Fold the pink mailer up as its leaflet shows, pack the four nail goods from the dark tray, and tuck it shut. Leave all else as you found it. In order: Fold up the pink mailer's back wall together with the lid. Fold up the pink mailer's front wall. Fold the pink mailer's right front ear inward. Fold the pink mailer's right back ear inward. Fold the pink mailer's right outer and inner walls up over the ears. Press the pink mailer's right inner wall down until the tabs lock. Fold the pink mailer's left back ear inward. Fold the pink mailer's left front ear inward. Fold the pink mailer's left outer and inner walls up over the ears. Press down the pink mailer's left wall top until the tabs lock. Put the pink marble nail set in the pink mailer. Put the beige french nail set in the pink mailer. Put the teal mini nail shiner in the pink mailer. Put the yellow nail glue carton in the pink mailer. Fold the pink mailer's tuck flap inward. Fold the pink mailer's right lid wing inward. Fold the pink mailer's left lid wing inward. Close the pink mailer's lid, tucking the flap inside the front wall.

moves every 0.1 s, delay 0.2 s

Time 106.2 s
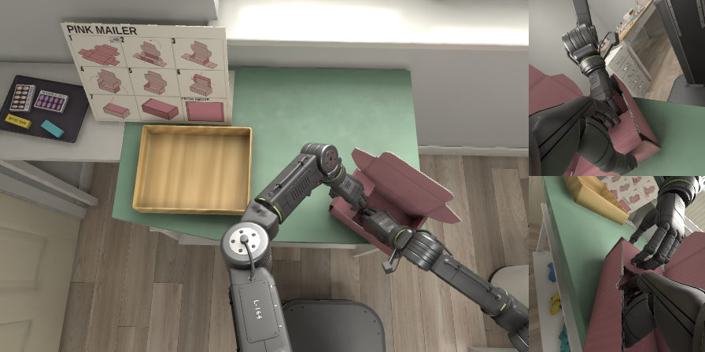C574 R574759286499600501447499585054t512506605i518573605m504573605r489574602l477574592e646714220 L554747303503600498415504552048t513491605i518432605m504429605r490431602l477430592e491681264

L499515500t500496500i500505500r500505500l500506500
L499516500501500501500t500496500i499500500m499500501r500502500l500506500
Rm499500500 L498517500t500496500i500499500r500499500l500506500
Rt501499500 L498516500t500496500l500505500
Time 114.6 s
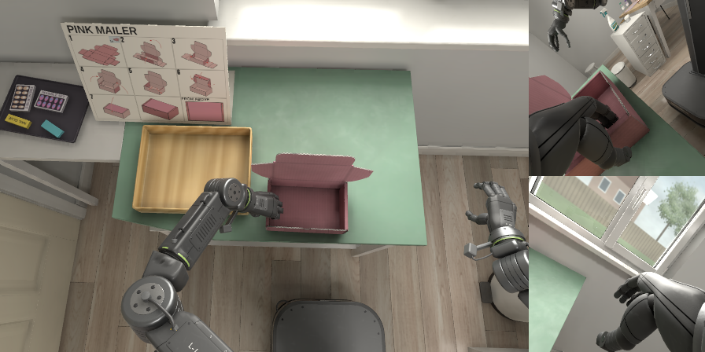C574 R624714296494589546526457586054t513506604i517573605m504574606r489574602l477574592e670702200 L500746296500600500400500505029t512481604i517439605m503440606r489439602l477438592e449673238

L496490508500470499500e489488489
L496503501500478499500
L497511499
L499514499
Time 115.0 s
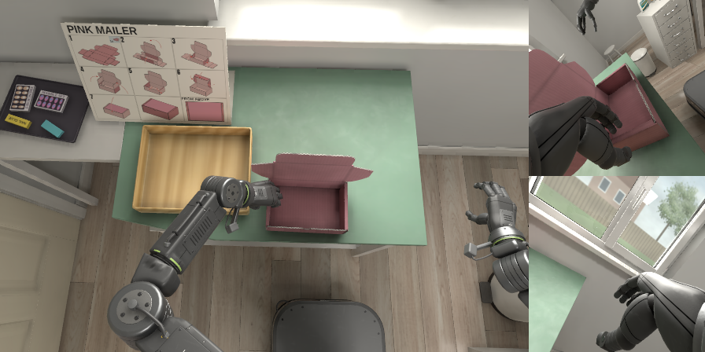C574 R624714296494589546526457586054t513506604i517573605m504574606r489574602l477574592e670702200 L500741300500600500403500475029t512481604i517439605m503440606r489439602l477438592e446669235

L500514500
L500512499
L499512499
Lm500496503
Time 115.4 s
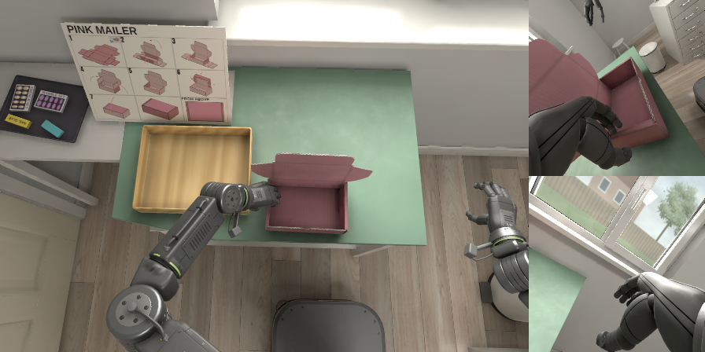C574 R624714295494589546526457586054t513506604i517573605m504574606r489574602l477574592e670701200 L500744300501600501404501470028t512481604i517439605m503443603r489439602l477438592e446670235

L498510498m500495504
Lm500494505
Lm500493505
Lm500492506
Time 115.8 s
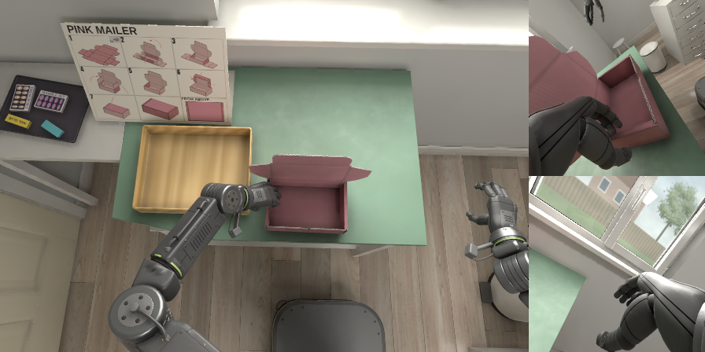C574 R624714295494589546526457586054t513506604i517573605m504574606r489574602l477574592e670702200 L500744300501600501405501470027t512481604i517439605m503444602r489440602l477438592e446671235

Lm500491506
Lm500490506r501499501
Lm500489507
L498506498m500488507
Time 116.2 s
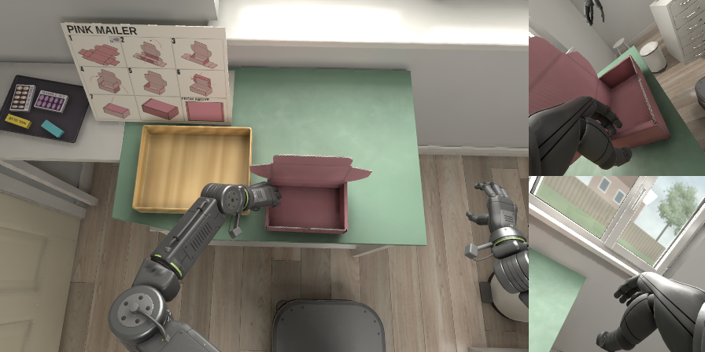C574 R624714295494589546526457586054t513506604i517573605m504574606r489574602l477574592e670702200 L500744300501600501405502470028t512481604i517439605m504443602r489439602l477438592e446671235

L498499498m500488507
L496490498m500488506r499501499
L494479496m500488505
L490467493499498501500m500489503
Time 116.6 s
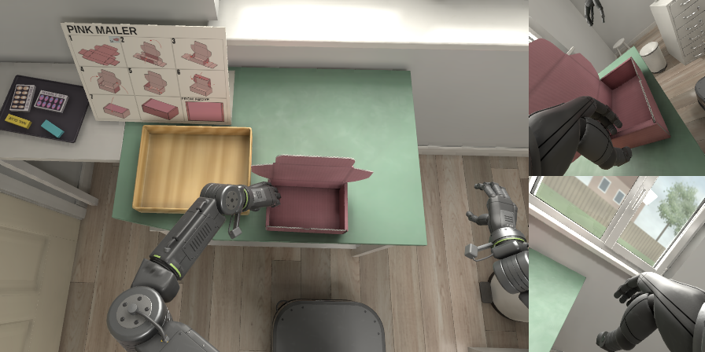C574 R624714296494589546526457586054t513506604i517573605m504574606r489574602l477574592e670702200 L499743300501600501405501470029t512481604i517439605m504440607r490439603l477438592e446670234

L484454484501492499500m500503498
L478445475502484497500m500508497
L474442469503479495500m500508496
L473440467503476494500m500505497
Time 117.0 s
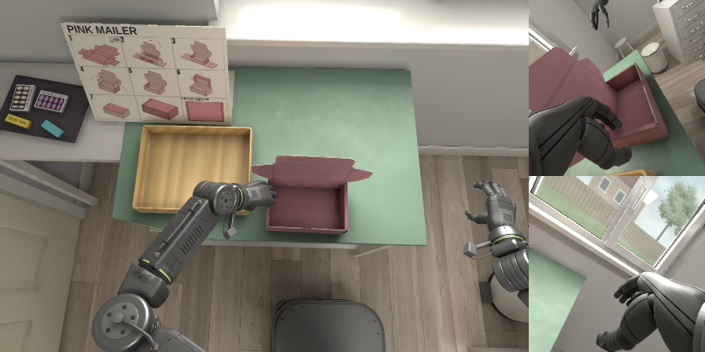C574 R624714296494589546526457586054t513506604i517573605m504574606r489574602l477574592e670702200 L495731297501600501407501464032t512481604i517439605m504435608r489440602l477438592e440664227

L472440468503476494500
L473440468503475494500
L473440467503475494500
L476446469503477495500e497473439
